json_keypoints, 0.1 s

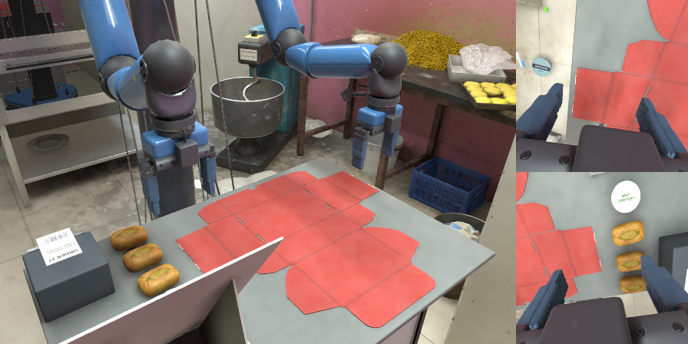R 565 -262 212, 0 0 -100, 0 -100 0, 94. L 590 215 150, 0 0 -100, 0 -100 0, 94. Base. Camera 1125 -506 604, -70 51 -50, 59 81 0
{"right": {"points": [565.0, -262.1, 331.5, 565.0, -205.2, 211.5, 565.0, -319.2, 211.5]}, "left": {"points": [589.8, 214.5, 270.0, 589.6, 157.5, 150.0, 589.6, 271.5, 150.0]}, "base": [0.0, 0.0, 0.000]}

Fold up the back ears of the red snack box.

{"right": {"points": [564.0, -262.2, 332.0, 564.1, -205.2, 212.0, 564.1, -319.2, 212.0]}, "left": {"points": [588.8, 214.4, 270.6, 588.7, 157.4, 150.6, 588.7, 271.4, 150.6]}, "base": [0.2, 0.1, 0.000]}
